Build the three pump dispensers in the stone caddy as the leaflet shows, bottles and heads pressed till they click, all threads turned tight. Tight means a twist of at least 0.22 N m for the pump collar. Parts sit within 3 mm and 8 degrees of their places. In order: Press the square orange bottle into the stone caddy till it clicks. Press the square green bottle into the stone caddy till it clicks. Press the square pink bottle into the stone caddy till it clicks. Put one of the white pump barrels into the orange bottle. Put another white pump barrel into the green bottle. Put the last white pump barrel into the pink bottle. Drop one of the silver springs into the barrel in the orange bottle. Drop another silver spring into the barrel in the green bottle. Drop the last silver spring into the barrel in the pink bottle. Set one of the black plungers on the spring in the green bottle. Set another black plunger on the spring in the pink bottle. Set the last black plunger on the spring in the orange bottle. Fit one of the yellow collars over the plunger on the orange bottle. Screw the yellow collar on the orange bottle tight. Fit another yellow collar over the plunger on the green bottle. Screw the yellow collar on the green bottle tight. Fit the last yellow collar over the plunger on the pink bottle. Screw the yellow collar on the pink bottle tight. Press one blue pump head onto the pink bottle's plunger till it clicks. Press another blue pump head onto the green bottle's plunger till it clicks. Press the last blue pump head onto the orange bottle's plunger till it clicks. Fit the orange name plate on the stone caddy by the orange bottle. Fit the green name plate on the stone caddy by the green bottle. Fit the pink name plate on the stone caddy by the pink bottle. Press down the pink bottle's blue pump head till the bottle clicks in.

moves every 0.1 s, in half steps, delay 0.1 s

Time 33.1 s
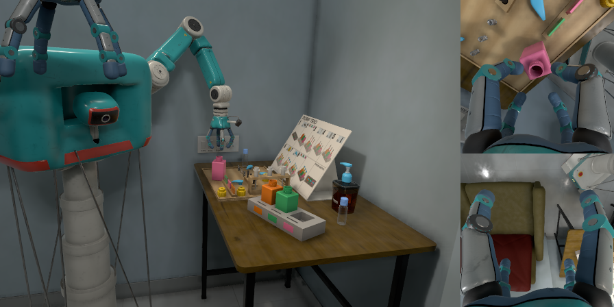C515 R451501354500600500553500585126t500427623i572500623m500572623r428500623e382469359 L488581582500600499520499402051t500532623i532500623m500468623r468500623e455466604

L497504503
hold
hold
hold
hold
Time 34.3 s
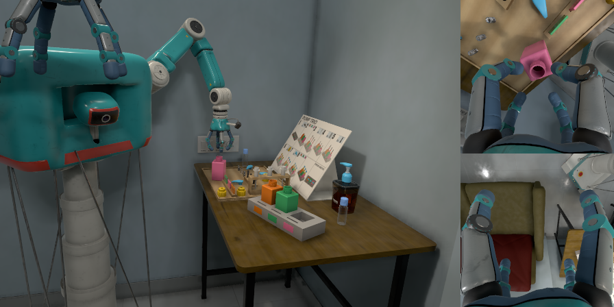C515 R451501354500600500553500585126t500427623i572500623m500572623r428500623e382469359 L488581582500600500520500402051t500532623i532500623m500468623r468500623e456466604

L499520499
L499530499t500495500i496500500m500505500r505500500
L500536500t500495500i496500500m500505500r505500500
L499534501t500496500i496500500m500505500r505500500
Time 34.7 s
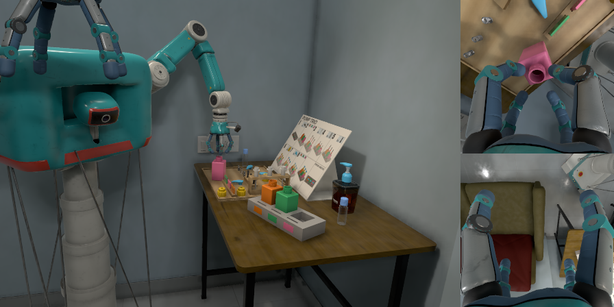C515 R451501354500600500553500585126t500427623i572500623m500572623r428500623e382469359 L488587581500600500520500402041t500527623i529500623m500473623r472500623e460471605

L497526500t500495500i496500500m500505500r505500500
L499514499t500495500i496500500m500505500r505500500
L500504500t500496500i496500500m500505500r505500500
Lt500495500i496500500m500505500r505500500
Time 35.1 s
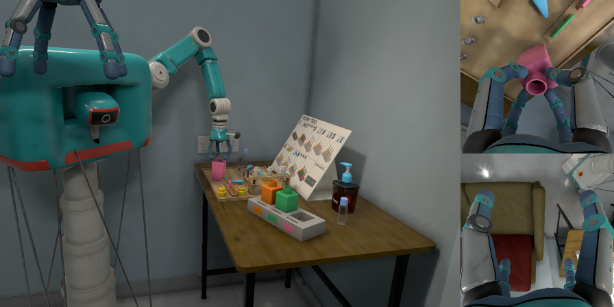C515 R451501354500600500553500585126t500427623i572500623m500572623r428500623e382469359 L488592581500600499520499402029t500521623i524500623m500478623r478500623e463474606

Lt500495500i496500500m500505500r505500500
Lt500495500i496500500m500503500r505500500
Lt500501500i496500501m500500499r501500500
Li496500500r500500499
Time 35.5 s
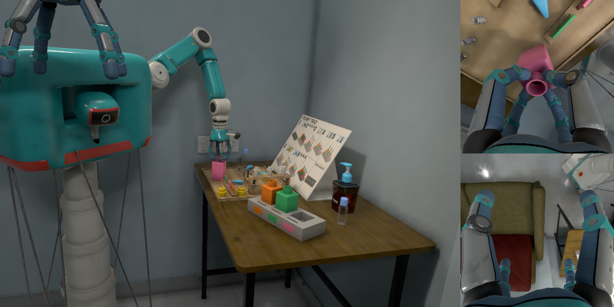C515 R451501354500600500553500585126t500427623i572500623m500572623r428500623e382469359 L488592581500600499520499402024t500518624i520500623m500480624r482500624e463474606

Lt500497499i499500500m500504499r504500499
Lt500486494i485500492m500519492r519500491
Lt500479488i474500483m500529483r529500482
Lt500479488i473500482m500530481r529500481
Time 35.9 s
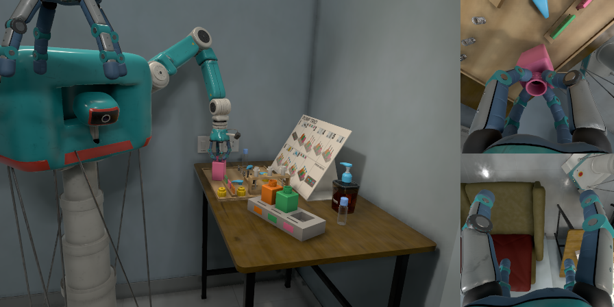C515 R451501354500600500553500585126t500427623i572500623m500572623r428500623e382469359 L488592581500600499520499402021t500516623i518500623m500481623r484500623e463474606

Lt500481489i474500483r528500482
Lr527500483
L499486501
L499464501500502500500
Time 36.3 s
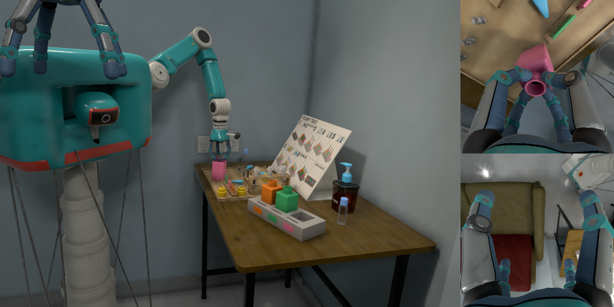C515 R451501354500600500553500585126t500427623i572500623m500572623r428500623e382469359 L488591581500600499521499402020t500515622i518500622m500481623r484500623e462473606

L499438499500506500500
L497414497500510500500
L506406486500514500500t500481489i472499482m501532479r528499482
L521414464500516500500t500478486i469499478m501535475r531499478e458474495
